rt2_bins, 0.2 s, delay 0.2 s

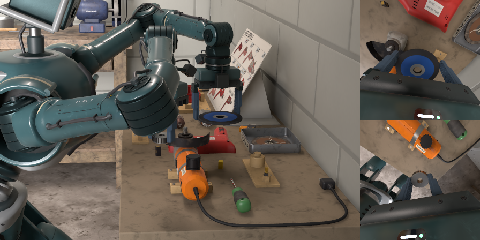R 317 -101 967, 1 0 -100, 82 -57 1, 40. L 459 164 942, 1 0 -100, 97 25 1, 104. Base. Camera 337 -1363 1367, 2 96 -28, 100 -1 1

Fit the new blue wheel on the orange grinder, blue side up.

0 128 128 128 128 128 128 254 106 129 124 128 127 115 37 128 128 128
